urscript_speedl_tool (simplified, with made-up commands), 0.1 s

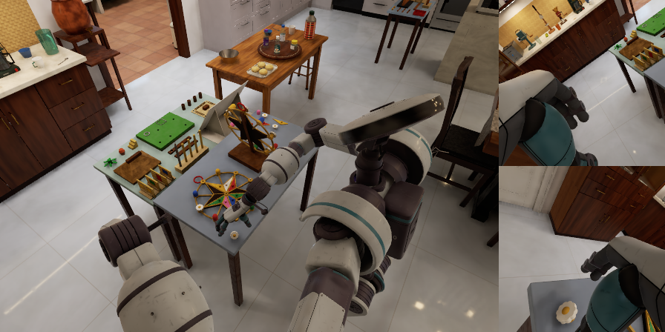R -92 1208 777, -4 100 -2, -96 -4 -28, 119, tips 21 -14 152, 33 129 154, 9 126 155. L -346 752 410, -3 100 2, 79 4 -62, 50, tips 21 -23 153, 34 -93 155, 9 -93 155. Base. Camera 2085, -1 71 70, 100 2 0

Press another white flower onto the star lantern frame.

right: speedl(in_tool([0.006, 0.002, 0.010, -0.02, -0.30, 0.04]), a=5)
right: rq_move(0)
right: set_thumb([0.000, 0.014, 0.004])
right: set_index([-0.001, -0.022, 0.005])
right: set_middle([-0.001, -0.030, -0.003])
left: speedl(in_tool([0.000, 0.000, 0.000, 0.00, 0.00, 0.00]), a=5)
left: rq_move(147)
left: set_thumb([0.000, 0.000, 0.000])
left: set_index([0.000, 0.000, 0.000])
left: set_middle([0.000, 0.000, 0.000])
set_base([0.000, 0.000, 0.00])
